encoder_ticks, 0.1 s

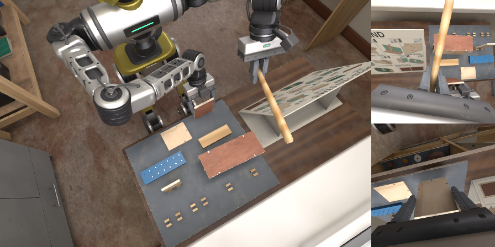R joints 96 -7 -106 105 -107 81 -65, 335 96 105, 34 -1 -94, -1 100 -1, 86. L joints 109 63 -81 121 -87 90 44, 424 225 315, 41 -10 -91, -25 -97 -1, 12. Torso joints 387. Base. Camera 621 -86 806, -33 11 -94, 47 88 -6
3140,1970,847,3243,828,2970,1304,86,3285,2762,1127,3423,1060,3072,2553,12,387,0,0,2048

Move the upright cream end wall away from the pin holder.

3136,1965,843,3237,823,2966,1306,76,3285,2763,1128,3423,1060,3072,2553,0,387,0,0,2048
